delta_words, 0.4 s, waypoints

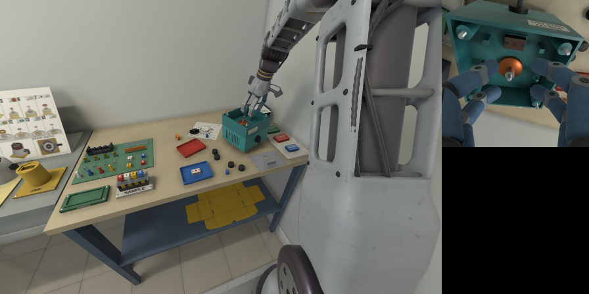R 133 319 651, -18 97 15, -64 0 -77, 37, tips 18 -27 147, 18 26 146, -18 27 146, -18 -27 146. Base. Head -19 39. Camera 503, 0 63 78, 100 0 0

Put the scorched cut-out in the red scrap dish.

R down 64 away 1 tipaway 0 open 1t500502500i500499500m500499500r500501500
